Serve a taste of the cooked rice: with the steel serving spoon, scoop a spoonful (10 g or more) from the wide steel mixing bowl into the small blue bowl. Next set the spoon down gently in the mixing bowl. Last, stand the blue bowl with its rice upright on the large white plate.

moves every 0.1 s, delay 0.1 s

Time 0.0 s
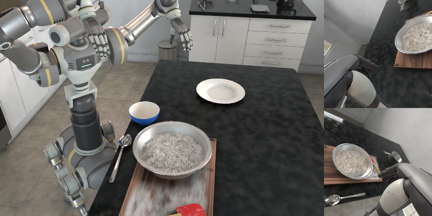C535 R444610510500600500559500419080t513490603i518589604m503590605r489590602l476588586e364589489 L519626554500600500441500581081t513510603i518411604m503411605r489410602l476412586e502608648

hold
R499497501 L499497501
R498491503499500500500e504499498 L498491502499500500500e495490504
R497484504499500499500e505496499 L498483503499500499500e491478506
R497478504e503490503 L498477503e488468506
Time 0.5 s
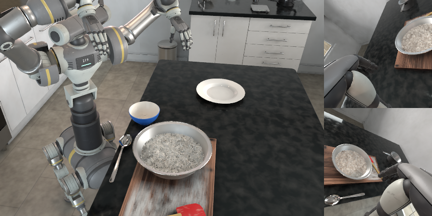C535 R443606511501600499559499419080t513490603i518589604m503590605r489590602l476588586e365588489 L519622555500600499441501581081t513510603i518411604m503411605r489410602l476412586e500603650

R498474502e502487505 L498474503e488465503
R500472499500500500500e503486506 L500473500500500500500e489465502
R502477498e501485506 L501477498e491468501
R501480499e499484506 L501479499e492470501
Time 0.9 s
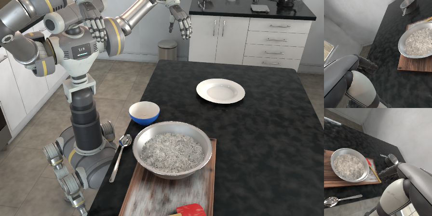C535 R443595511501600499559499419080t513490603i518589604m503590605r489590602l476588586e366582491 L518611555501600499441501581081t513510603i518411604m503411605r489410602l476412586e495588651

R500480500e499484506 L500480500e494472501
R501479499e500483506 L501479499e494472500
R502481498e499484505 L501481498e495474499
R501483498e500485503 L501482498e497476499
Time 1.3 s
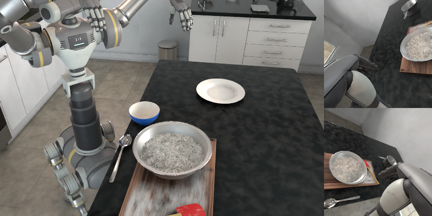C535 R443587511501600499559499419080t513490603i518589604m503590605r489590602l476588586e366577493 L518603555501600499441501581081t513510603i518411604m503411605r489410602l476412586e493579651

R501481498500500501500e500484503 L501481499e497476499
R501481499e501483503 L501482499500500501500e498476499
R501482499501500500500e501484501 L501483499501500501500e499477498
R502482498e501485500 L501482498e499477498
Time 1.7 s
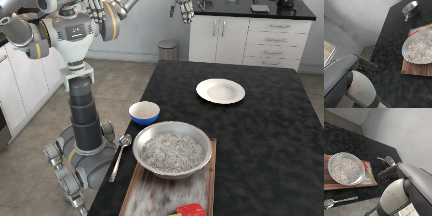C535 R443579511500600499559499419080t513490603i518589604m503590605r489590602l476588586e366570495 L519595555500600499441500581081t513510603i518411604m503411605r489410602l476412586e492569650

R502484497e502485499 L501483498e500479499
R501488499e502487497 L501487499e501481500
R500493500e503493497 L501494500e502489501
hold
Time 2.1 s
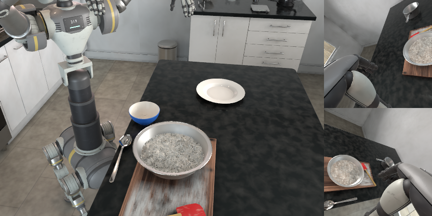C535 R444572510500600500559500419080t513490603i518589604m503590605r489590602l476588586e367563494 L519588554500600500441500581081t513510603i518411604m503411605r489410602l476412586e492559650

hold
hold
hold
hold
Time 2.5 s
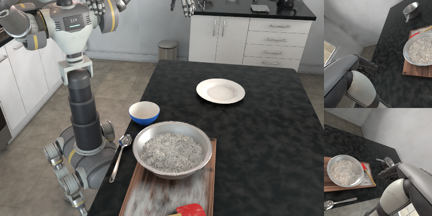C535 R444573510500600500559500419080t513490603i518589604m503590605r489590602l476588586e367563493 L519589554500600500441500581081t513510603i518411604m503411605r489410602l476412586e492559650

Lt506497501i500497499m500499500
Lt531478501i501492497m500492499r500497499
R500500500 Lt549452489i503479488m500481496r499490496l498496498
Lt543430472i504474481m500470487r497477487l495492494
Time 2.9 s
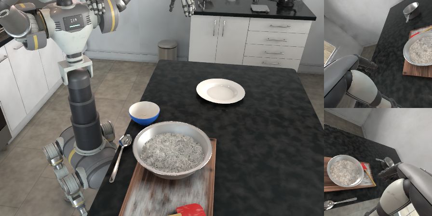C535 R444573510500600500559500419080t513490603i518589604m503590605r489590602l476588586e367563493 L519589554500600500441500581077t543492604i519403601m503402604r489406601l476412585e492559650

Lt510425460i504477481m500471483r496474483l492487488
Lt488446469m500484489r497484488l492488488
Li501496496m500492493r499492493l495494494
Lt491492496i499500500m500498498r499496497l497497497
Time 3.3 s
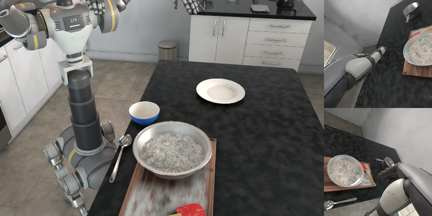C535 R444573510500600500559500419080t513490603i518589604m503590605r489590602l476588586e367563493 L519589554500600500441500581026t554417564i522383585m503375589r486382586l468401576e492559650

Lt495505505i494520515m500520513r500507506l499501501
Lt493517510i492549523m500561515r502544517l502519510
Lt485529509i494566516m501584486r505578499l509553506
Lt475537500i498552505m502565461r506573465l513563481
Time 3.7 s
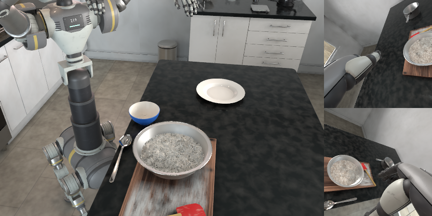C535 R444573510500600500559500419080t513490603i518589604m503590605r489590602l476588586e367563493 L519589554500600500441500581000t543430574i514427608m504434602r487425601l471423588e492559650

Lt476532496i500529498m502530463r504541458l510544464
Lt484519495i501516496m501506483r502511473l507516471
Lt493508498i501509498m500502494r500501492
Lt496502498i500504499m500500496r500500495l501500495
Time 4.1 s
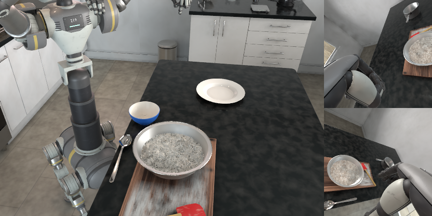C535 R444573510500600500559500419080t513490603i518589604m503590605r489590602l476588586e367563493 L519589554500600500441500581000t520460569i515459605m505463565r492467559l481468554e492559650

Lt498502498i500499500
L501500499i500501500
L502501499499502499500t499501499i500501500l500500499
L503502498498503498500
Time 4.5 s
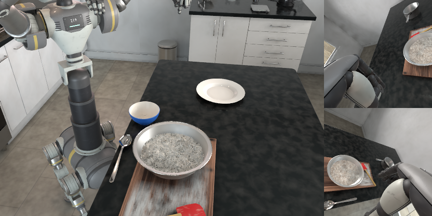C535 R444573510500600500559500419080t513490603i518589604m503590605r489590602l476588586e367563493 L519589554500600500442501582000t518462568i515460605m505463562r491466556l482467550e492559650

L504503497497504497500e500502503
L505503496496505496500e499501503
L505503495496506495500e500503504
L506504495495507494500e501506505
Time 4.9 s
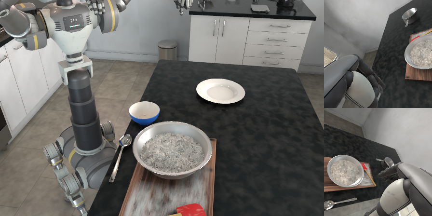C535 R444573510500600500559500419080t513490603i518589604m503590605r489590602l476588586e367563493 L521590552506600494448508585000t518463568i515460605m505463562r491466555l481467550e493561651

L507505494494508493500e502506506
L507505494494509492500e502507506
L507505493493510491500e502507506
L506505492492511489500e502509507
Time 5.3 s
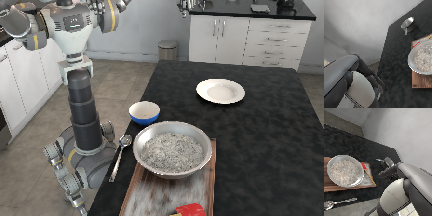C535 R444573510500600500559500419080t513490603i518589604m503590605r489590602l476588586e367564494 L525592549516597484462521590000t518463568i515460605m505463562r491466555l481467550e493563654

L505505491491511488500e502509508
L504506491490512488500e503510508
L503505492490513487500e503511508
L501504492489514485500e503513508
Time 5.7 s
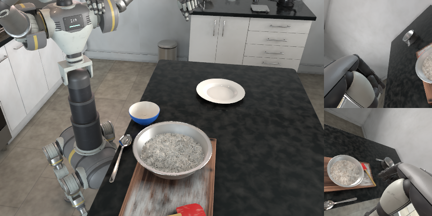C535 R444572510500600500559500419080t513490603i518589604m503590605r489590602l476588586e367563494 L527594544528590466484539591000t518463568i515460605m505463562r491466555l481467550e494567657

L500503492488514483500e503514509
L500502494487514480500e504517510
L502500497485515476500e505522512
L504499500484514471500
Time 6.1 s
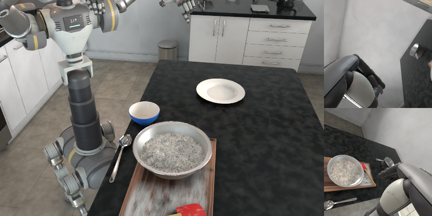C535 R444572510501600500559500419080t513490603i518589604m503590605r489590602l476588586e367563494 L528594541543570443517556581000t518463568i515460605m505463562r491466555l481467550e496575661

L505499502486511469500
L505500503488509470500
L503501502490508470500e505527506
L498503500491508470500e507531503
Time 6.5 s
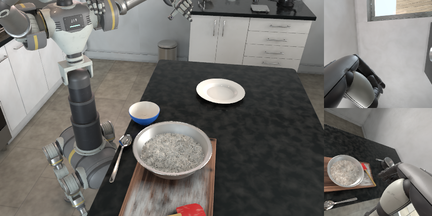C535 R444573510500600500559500419080t513490603i518589604m503590605r489590602l476588586e367563494 L530593542556534425554554565000t518463568i515460605m505463562r491466555l481467550e499588665

L492506498491509469500
L486509495491510469500e508535498
L480511492491512468500e509535493
L473513489491513467500
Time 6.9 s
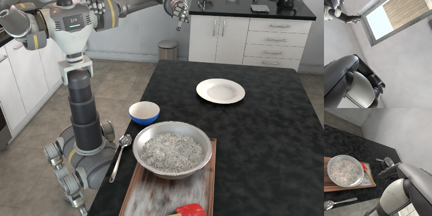C535 R444573510500600500559500419080t513490603i518589604m503590605r489590602l476588586e367563493 L525594540553502416579534551000t518463568i515460605m505463562r491466555l481467550e502599665

L467517488491513467500e509533488
L461520487491515466500e509532484
L456521486491516465500e509528479
L452524485490518465500e509528477
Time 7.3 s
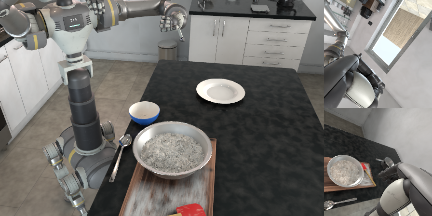C535 R444573510500600500559500419080t513490603i518589604m503590605r489590602l476588586e367564494 L507602534522465409596489527000t518463568i515460605m505463562r491466555l481467550e506617657

L449527485490519465500e508526475
L448531486490520465500e508523471
L447533488490520465500
L447536490490521465500
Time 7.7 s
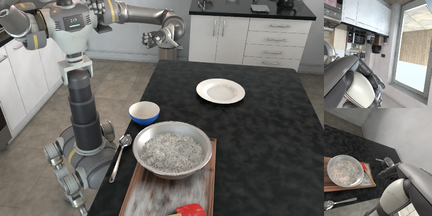C535 R444572510500600500559500419080t513490603i518589604m503590605r489590602l476588586e367563493 L483614528474452416583445506000t518463568i515460605m505463562r491466555l481467550e510627645

L449538492491522464500
L453540493491523464500e506509464
L458541494490523464500e505506463
L463541495490523465500e504504464
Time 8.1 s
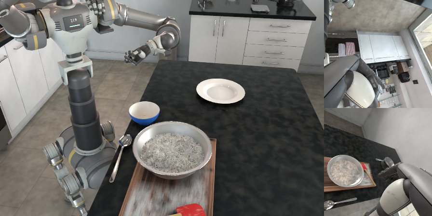C535 R444573510500600500559500419080t513490603i518589604m503590605r489590602l476588586e367563493 L461631526427467440544410496000t518463568i515460605m505463562r491466555l481467550e512632630

L469541496491523465500
L475540496492523465500
L481539495492522466500
L487536494492521467500
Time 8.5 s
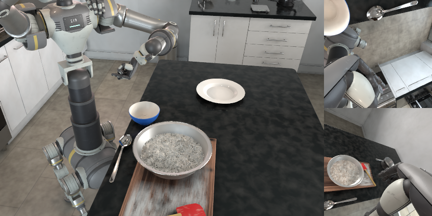C535 R444572510500600500559500419080t513490603i518589604m503590605r489590602l476588586e367563494 L449650526404505472494400502000t518463568i515460605m505463562r491466555l481467550e512633614

L493532494492520467500
L498529493493520467500e498489467
L502525491494519468500
L506520489494517470500
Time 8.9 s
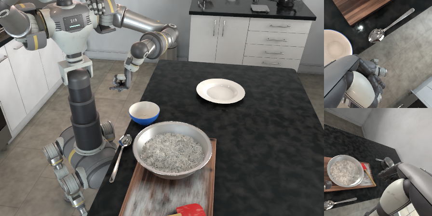C535 R444572510500600500559500419080t513490603i518589604m503590605r489590602l476588586e367563494 L447664523413548498452415521000t518463568i515460605m505463562r491466555l481467550e511630600

L508515488494515472500
L510511488494514473500
L511507487495513474500
L511504487495512475500
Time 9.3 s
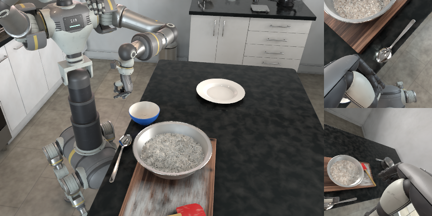C535 R444572510500600500559500419080t513490603i518589604m503590605r489590602l476588586e367563494 L452670518439579508430442541000t518463568i515460605m505463562r491466555l481467550e509625590

L510501487495511477500
L509499488496509479500
L509497488496508481500
L508495489496507483500
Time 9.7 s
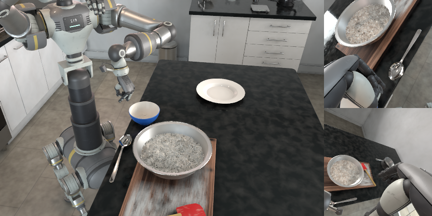C535 R444572510500600500559500419080t513490603i518589604m503590605r489590602l476588586e367563494 L458670513468594509422469555000t518463568i515460605m505463562r491466555l481467550e506620582

L507495491497506485500
L506495492498504488500
L504495493498503490500e496498492
L503496495498503492500
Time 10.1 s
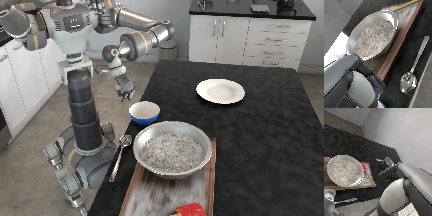C535 R444573510500600500559500419080t513490603i518589604m503590605r489590602l476588586e367563494 L461668509487599507422486561000t518463568i515460605m505463562r491466555l481467550e504618578

L502498496498502494500
L502498498499501497500
hold
L500500500
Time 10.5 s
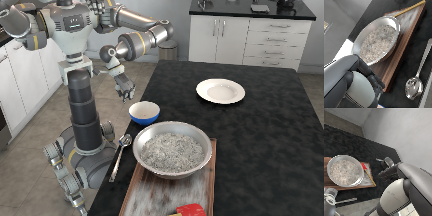C535 R444573510500600500559500419080t513490603i518589604m503590605r489590602l476588586e367563494 L462667508493600506423491563000t518463568i515460605m505463562r491466555l481467550e504617577

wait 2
R501505496502502499500t500501500i500499500m500499500r500499500l500499500e496500499 L500505500
R502511492504505497500t500504501i500496501m500495500r500496500l500497502e493504496 L500512500
R503520485507509495500t500507501i500493501m500492500r500492500l500495503 L500522499
R504529478510513492500t500510501i500491501m500490500r500490500l500493504 L500531499500500499500
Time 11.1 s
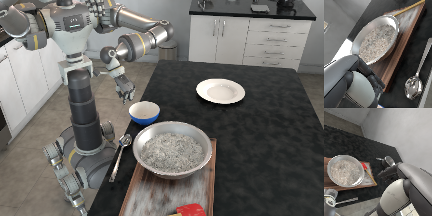C535 R444576508504600504555501416080t513492604i518586605m503587605r490587602l476586587e365566492 L462671508493600506423491563000t518463568i515460605m505463562r491466555l481467550e503620577

R505539470514517489500t500511500i500489500m500490500r500489500l501493503 L501541499
R506547465516520487500t500511500i500489500m500489500r500489500l501492503 L500546500
R506552462518522486500t500511500i500489500m500489500r500489500l500491502 L500547500
R507553462518523486500t500511500i500490500m500489500r500489500l500490501 L500544500
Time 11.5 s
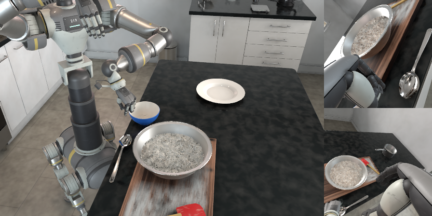C535 R447593495523595521532513406055t513505604i518573605m503574605r490573602l477577591e358581484 L462688508494600506423491563000t518463568i515460605m505463562r491466555l481467550e501629577

R506554463518523485500t500512500i500489500m500489500r500489500l500490500 L500537500
R505555465518523485500t500511500i500490500m500489500r500490500l500490500 L500528500
R501555469519524485500t500508499i500495499m500498499r500495500 L500518500
R497555475519524485500t500498500i500499500m500499500r500499500l500499500e476536497 L500511500
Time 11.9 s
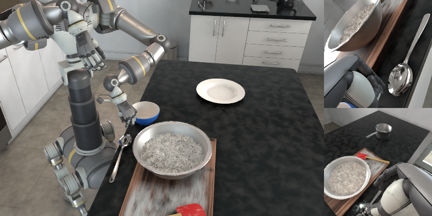C535 R450613482548582532508532406031t513517605i518561606m503562605r490562602l477565592e352595480 L462702508494600506423492563000t518463568i515460605m505463562r491466555l481467550e499634577

R492556482519524485500t500499500i500498500m500498500r500498500l500498500 L501505500
R488557488519524485500t500502500i500499500m500499500l500498500
R485558493519525484500t502519495i500491498m500496499
R483558497520525484500t500501500i500499500m500499500
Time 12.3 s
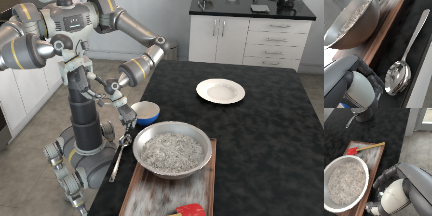C535 R448636474575559530487558420027t513519604i518558605m503559605r490559602l477561592e340611480 L462705508494600506423492563000t518463568i515460605m505463562r491466555l481467550e499636577

R482558499520525485500t500501500i500499500
R482557499519525485500t499492502i500504501m500500501
R483557499519524485500
R484557499519524485500
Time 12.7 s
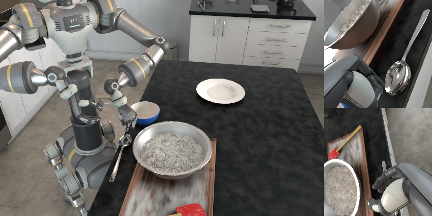C535 R441663472595529508478584451022t513523604i518557605m503558605r490558602l477560592e325629486 L462705508494600506423492563000t518463568i515460605m505463562r491466555l481467550e499636577

R487556499517522486500e487530515
R490554499514518489500
R494551499511513492500
R497547499507509495500
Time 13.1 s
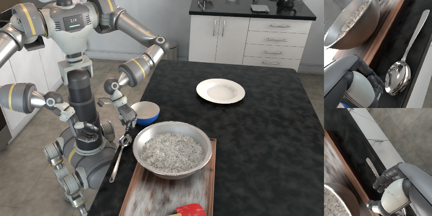C535 R436686471598512484485596477024t513521604i518558605m503558606r490558602l477560592e322642493 L462705508494600505423492563000t518463568i515460605m505463562r491466555l481467550e499636577

R501539499504505497500
R503530499
R503521499
R501513500
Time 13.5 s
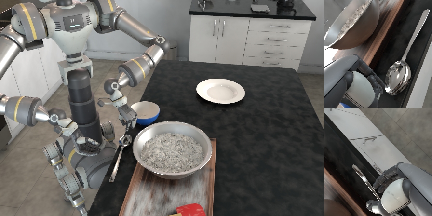C535 R436701470597509479487598483024t513521604i518558605m503558606r490558602l477560592e324651496 L462705508494600506423492563000t518463568i515460605m505463562r491466555l481467550e499636577

R500506500
hold
hold
L500504500
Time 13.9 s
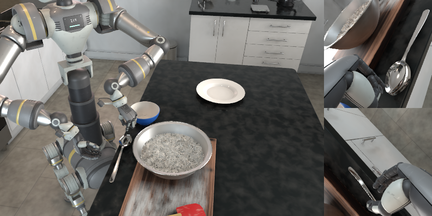C535 R436704470597509479487598483024t513521604i518558605m503558606r490558602l477560592e325651496 L462705508494600506423492563000t518463568i515460605m505463562r491466555l481467550e499636577

L499508500
L499514499
L500517499
L500517499
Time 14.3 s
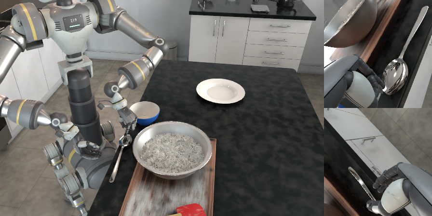C535 R436704470597509479487598483024t513521604i518558605m503558606r490558602l477560592e325651496 L462709508494600506423492563000t518463568i515460605m505463562r491466555l481467550e498637576

L500514499
L500511500
L500508500
L500507500
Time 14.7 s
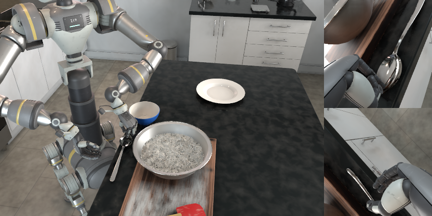C535 R436704470597509479487598483024t513521604i518558605m503558606r490558602l477560592e325651496 L462715507494600506423492563000t518463568i515460604m505463562r491466555l481467550e496641576

L499507500
L499506500500500501500
L499506500
hold
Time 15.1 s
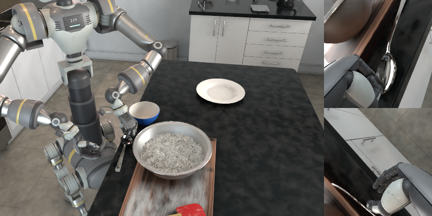C535 R436704470597509479487598483024t513521604i518558605m503558606r490558602l477560592e325651496 L462716507493600505423492563000t518463568i515463604m505463562r491466555l481467550e496641576

hold
L498506501
hold
R501500499
R505501498501499501500 Li499496501
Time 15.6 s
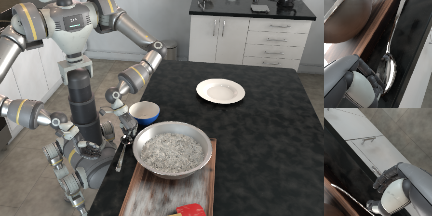C535 R436704470597509479487598483024t513521604i518558605m503558606r490558602l477560592e325651496 L462716507493600505423492563000t518463568i515463604m505463562r491466555l481467550e496641576

R509501496502498503500e512493491
R517502493503497506500e522489485
R523503490504495508500 Li499492502
R528504490505494509500 Li499493502
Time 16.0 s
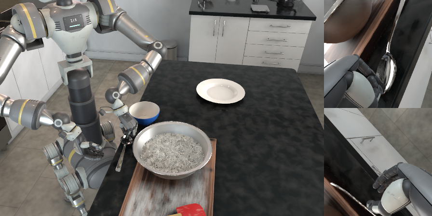C535 R440704469597514482483597485024t513521604i518558605m503558606r490558602l477560592e330649493 L462716507493600505423492563000t518463567i515463603m505463562r491466555l481467550e496641576

R528503489505494509500 Li499492502
R527503491504495508500
R524504493503496506500
R519504496502498504500 Li499491502
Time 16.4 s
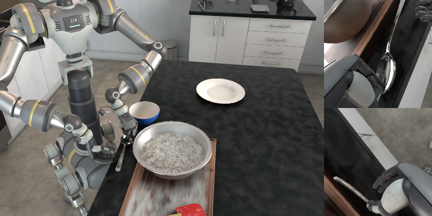C535 R453706465596528492472595490024t513521604i518558605m503558606r490558602l477560592e348644487 L462716507493600505423492563000t518463567i515463604m505463562r491466555l481467550e496641576

R514504497501499502500
R509503498 Li498490503
R506503499 Li498489503
Li499491502
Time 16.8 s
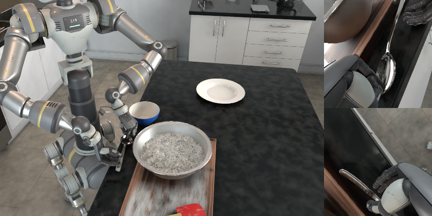C535 R458708464595530494469595491024t513521604i518558605m503558606r490558602l477560592e354645487 L462716507493600505423492563000t518463567i515462604m505463562r491466555l481467550e496641576

Li498490502
Rt500502500i500498500m500498500r500498500l500498500
Rt500505500i500495500m500494500r500495500l500495500
Ri500495500r500495500l500495500
